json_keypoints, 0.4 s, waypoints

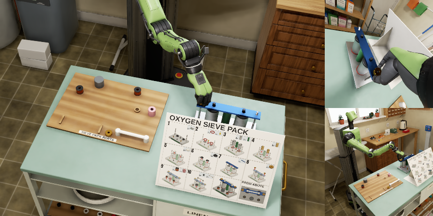R 712 -89 151, 0 0 -100, 99 17 0, 16, tips 17 25 124, 15 68 126, 7 45 70, -10 42 62. Base. Camera 1709 -687 1500, -58 25 -78, 35 94 4
{"arm": {"points": [711.9, -89.2, 270.8, 693.8, -92.1, 150.8, 729.6, -86.1, 150.8], "thumb": [16.8, 25.3, 124.1], "index": [14.8, 67.9, 125.6], "middle": [6.7, 45.3, 69.7], "ring": [-9.9, 42.3, 62.4]}, "base": [0.0, 0.0, 0.000]}

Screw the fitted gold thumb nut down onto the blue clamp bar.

{"arm": {"points": [711.8, -89.2, 271.4, 694.8, -92.0, 151.4, 728.0, -86.5, 151.3], "thumb": [-0.8, 28.0, 124.3], "index": [31.7, 64.6, 125.5], "middle": [6.6, 45.2, 68.9], "ring": [-9.9, 42.3, 62.5]}}
